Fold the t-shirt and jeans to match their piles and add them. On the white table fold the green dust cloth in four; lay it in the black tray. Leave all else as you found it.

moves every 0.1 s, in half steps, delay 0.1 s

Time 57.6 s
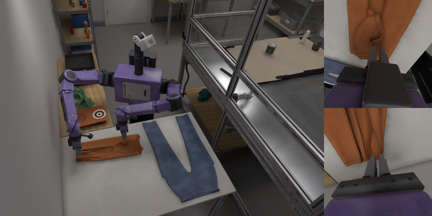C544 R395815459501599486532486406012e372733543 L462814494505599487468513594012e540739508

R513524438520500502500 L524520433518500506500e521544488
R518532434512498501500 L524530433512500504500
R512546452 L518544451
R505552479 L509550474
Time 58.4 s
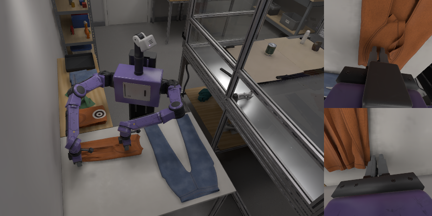C544 R397826450500600500533500405011e384744529 L466825483500600501467499595012e544749505

R482498556 L483500554500500500500
R483498554 L482500552
R483498554e463470540 L482500552
R483498554 L481500553
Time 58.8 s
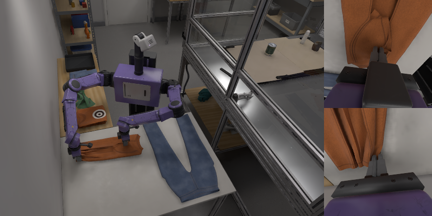C544 R394826459500600500533500406005e376739536 L463825492500600500467500594006e542748506

R482498556 L482500556
R483496554500500500514 L483496554500500500512e486490502
R484488545 L489474553e494480505
R488480533500500500523 L495450551500502500518e503470510
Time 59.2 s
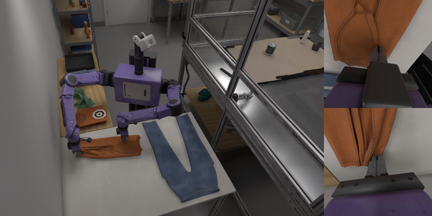C544 R391825468500600500533500406019e370735543 L460825501500600500467500594018e540745506

R492474521 L507436537500508500500
R497474510502500501514 L518438523500516500505
R501476498 L528446506500524500500
R507482487502500501514 L534452495503530500505
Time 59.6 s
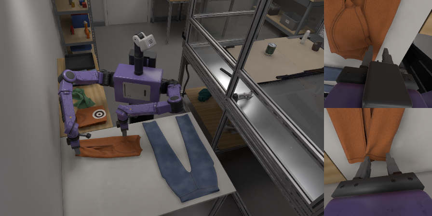C544 R389822471500600499533499406046e369734546 L460816507500600499471501596030e542741508

R510484475 L540460482503532500500
R512488469 L543468474501530498500e548506502
R509492474 L534480477500520500500
hold
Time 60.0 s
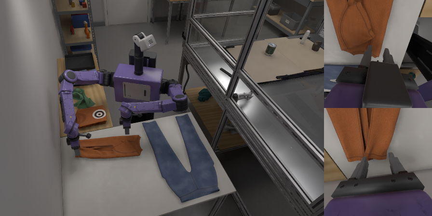C544 R391819468500600500533500406060e372733543 L468808504500600500490500599035e551740509

L505498496500504500500
R497500500
hold
hold
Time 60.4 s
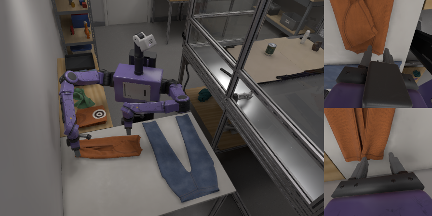C544 R391818467500600500533500406060e372733542 L469807503500600500493500600035e552740509

hold
R497504515500506500500
R491510530500512500500
R485516541500516500500
R483520540500518500497
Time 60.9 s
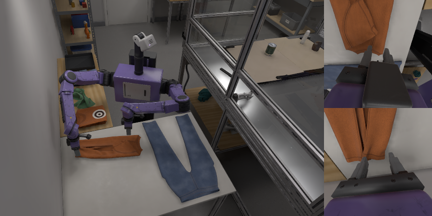C544 R390819469500600500529500404060e370733545 L469807503500600500493500600035e552740509

R488526533500516500500
R492530524500514500500
R495536516
R497536510500504500497
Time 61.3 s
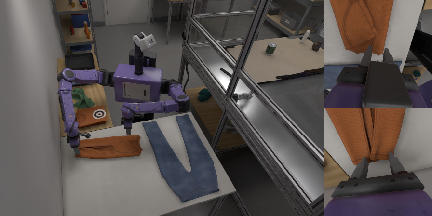C544 R388824475500600500520500402060e367734548 L469807503500600500493500600035e552740509

R498528506
hold
R499506502
R499502502
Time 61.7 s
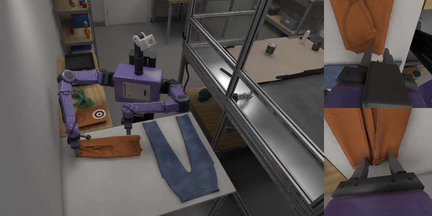C544 R388828476500600500519500402057e366735547 L469807503500600500493500600035e552740509

hold
hold
hold
R502502494501498498505
R502502487501496498509
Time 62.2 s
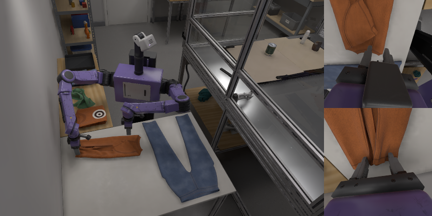C544 R388828476500600500519500402057e366735548 L469807503500600500493500600035e552740509

R504502481
R506502477500494500505
R508502476500494500500
R508502476500492500504
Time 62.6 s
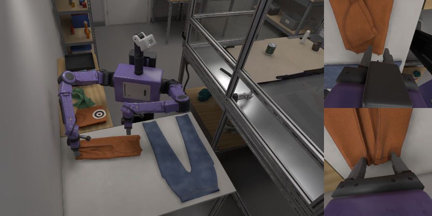C544 R389828473500600500522500402071e368736545 L469807503500600500493500600035e552740509

R506502477
R506502477500494500504
R506502477500494500500
R505502476500494500504
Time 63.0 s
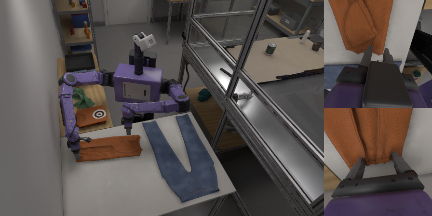C544 R390828469500600500525500403079e370737543 L469807503500600500493500600035e552740509

R505502476500494500500
R505502476498494499504
R506502477498494499500
R506502477500494500504
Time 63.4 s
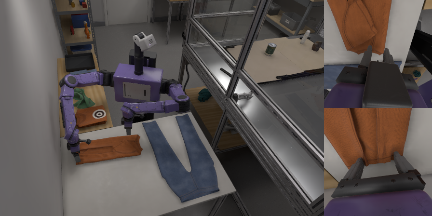C544 R391828465500600500529500404086e372739539 L469807503500600500493500600035e552740509

R506502477500494500500
R505502479500494500500
R503502485
R501502491
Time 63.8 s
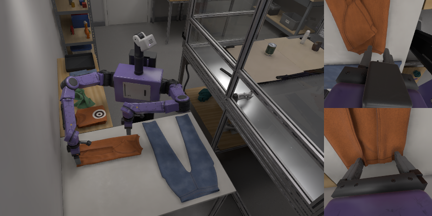C544 R391828462500600500532500405090e375740537 L469807503500600500493500600035e552740509

hold
hold
hold
R501466498500498500500 L512496484500486500500
R502434501499496502490 L523492468500472500500
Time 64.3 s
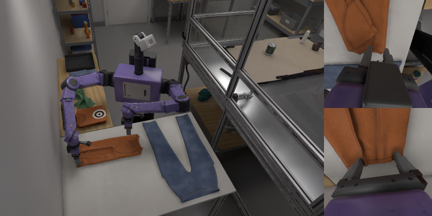C544 R391827461500600501532500405090e375740537 L469807503500600500492500600035e552740509

R510420507498486503490e502452524 L534488456500460500500
R520430520496474505484 L537488455500456500500
R534444535495464506500 L534488456500456500500
R546454548495460506476 L533492457500456500500e521494508
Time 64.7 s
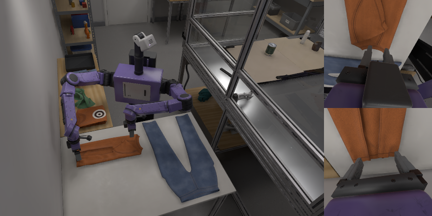C544 R394815464498600498544499410090e375732541 L475805496500600500468500595035e557737511

R563460563495460506500 L530492458500458500500
R574464571495460506492 L531494461500458500500
R586468575494460508500 L529494464500458500500
R589474574494460508492 L525494466498458499500
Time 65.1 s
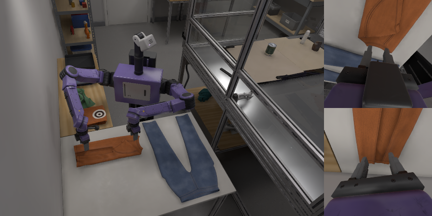C544 R404809473495600494561498421059e373726547 L480804489500600500448499586035e559737512

R590482570497460508500 L519496470498458499500e505492506
R587488563495460506500 L517496473500458500500
R583494553496460505500 L513498475500456500500
R579498545495460504496e520480502 L512498477500456500500
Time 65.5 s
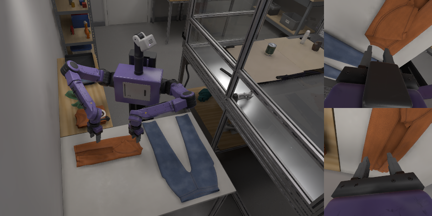C544 R420806486492599489580500440051e375720552 L483804484500600500426500568035e561735513

R575500540496460502500e522482496 L508500481500456500500
R575502537497460500500 L507500483500458500500
R575504537497460500500 L506502485500458500500
R576504535496460499496 L505504486500458500500e493492503
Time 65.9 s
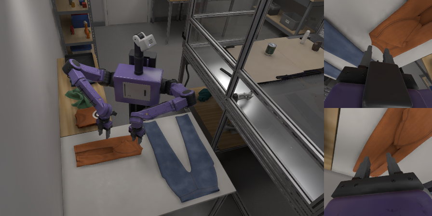C544 R432806492493599485591500458047e378717551 L485804481500600500413500550035e560733514

R575506532496460499500 L505506486500458500500e494494501
R574506531496460499500 L504506488500458500500e494494501
R575508532494460501500 L504506488500458500500e492492501
R574508531494460501496 L504510488500458500500e492492501
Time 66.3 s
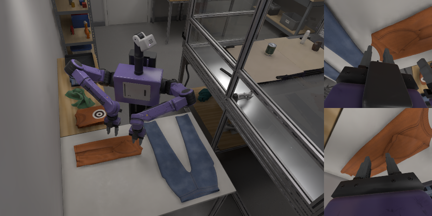C544 R446807498498598481599499483043e383716548 L485805478500600500403500523035e559731515

R574510531494460501500 L503510490498456499500e492494501
R574510531496460499500 L501512491500456500500
R575512530496458499500 L500514493500458500500
R576514528496460499497 L502518494500458500500
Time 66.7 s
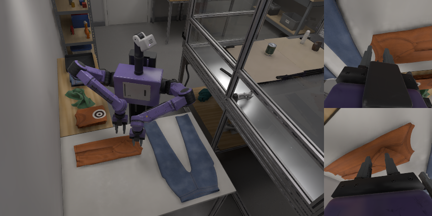C544 R457809503501598478600500503039e388715546 L486806477500600500400500501035e558730515

R576520525497462500500 L501520496500458500500
R575528522497468500500 L500528497499460502500
R576548518498472499500 L497558500498466506500e499516492
R574564514498478499500 L495584504497472510500e506530485
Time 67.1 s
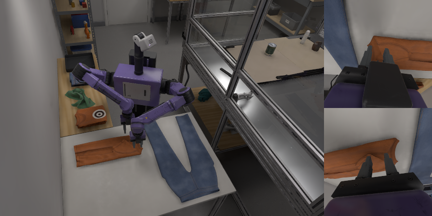C544 R471813507506597477596500526036e399717539 L486812476499600500403499475035e556729515

R553554509 L496576505499482509500e508530486
L496542502
R506508502500498500500
hold
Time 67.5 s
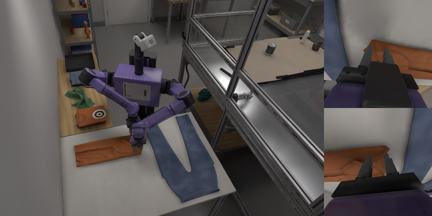C544 R478820508507597477595500532036e406720534 L485821477495600499406495467035e556733513

hold
hold
R501508498 L501510498
R500518500 L502518501
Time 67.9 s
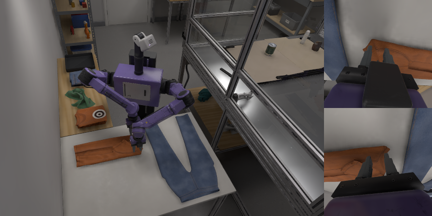C544 R478821508507597477595500533036e406720534 L485821477495600499406495467035e556733513

R498528499 L500528500
R498532499 L500532500
R497532498 L498532499
R497528500 L500528500
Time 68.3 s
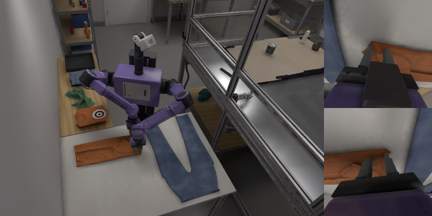C544 R478826508507597477595501533036e407722532 L485826477495600499406495467035e555735512

R497518500 L499518502
L500508500
hold
hold
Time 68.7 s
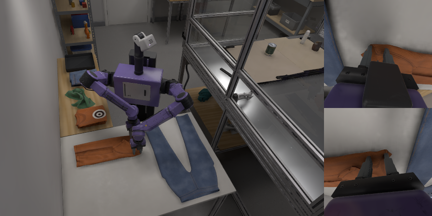C544 R477827508508597477594500533036e408723532 L485828477495600499406495467035e554736511

R500504500500500500494 L500502500500500500495
hold
hold
hold
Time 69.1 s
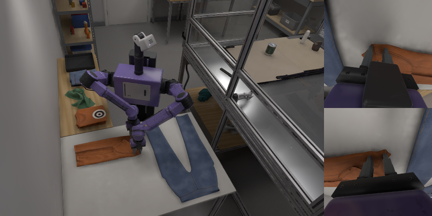C544 R477827508508597477594500533030e408723532 L485828477495600498406495467030e554736511

R500504500500500500495 L500502500500500500495
L503502500
R500504500501500498494 L503502500500500500494
hold
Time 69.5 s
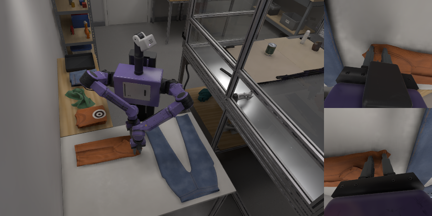C544 R477827508508597476594500533020e408723532 L485828477495600498406495467020e555736511

hold
hold
R502504501502500501494 L502502501500500500494
hold
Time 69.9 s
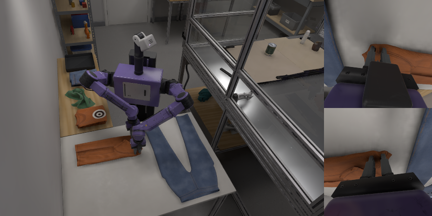C544 R477827508508597477594500533014e407723532 L485828477495600498406495468015e555736511

hold
R502502501500500500500
hold
R500502500500500500495 L501502498501500498495
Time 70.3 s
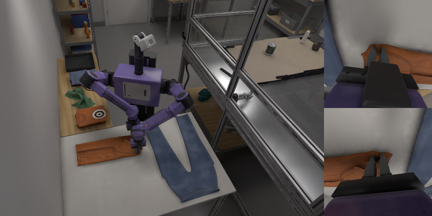C544 R478827508508597477594500533014e408723532 L485828477495600498406494468015e555736511

R500504500 L503502500
hold
hold
R500502500500500500496 L500504500500500500497
L500504500500500500497
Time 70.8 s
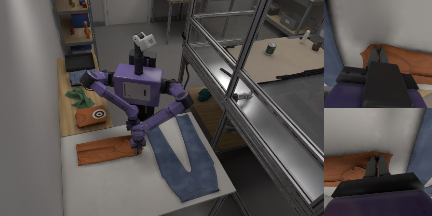C544 R478827508508597477594500533006e408723531 L485828477495600498406495468006e555736511

hold
Le504508498
R502504501 L503502500
hold
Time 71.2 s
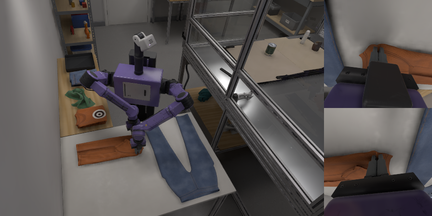C544 R478827508508597477594500533006e408723532 L485828477495600498406495468006e555736511

hold
hold
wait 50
R508486503e503490507 L509486501
R515470506e505484511 L516470505
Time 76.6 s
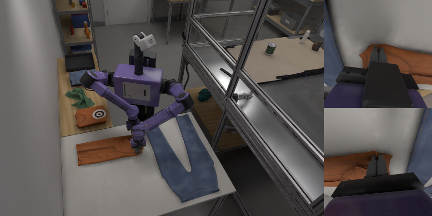C544 R478827508508597477595500533006e408723532 L485828477495600498406495468006e556736511

R526456509e508480513 L527458507
R531454512e509482511 L529456511500498500495
R532458513e513486509 L532458511
R535462513e517488507 L535460513
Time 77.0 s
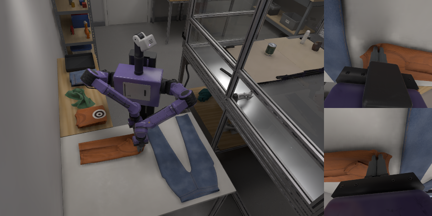C544 R482821510508597477594500533005e409720533 L489822478495600498406495467003e560733514

R539464514e521490505 L539464514
R542468513e524490505 L541468515
R532478511 L532478511
hold
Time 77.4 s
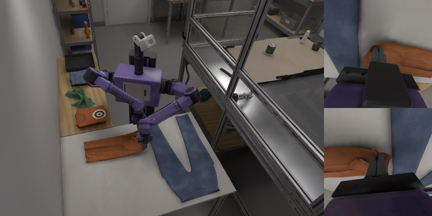C544 R488815512508597477595500533005e413718535 L496816480495600498406495467003e566730518

hold
hold
hold
hold
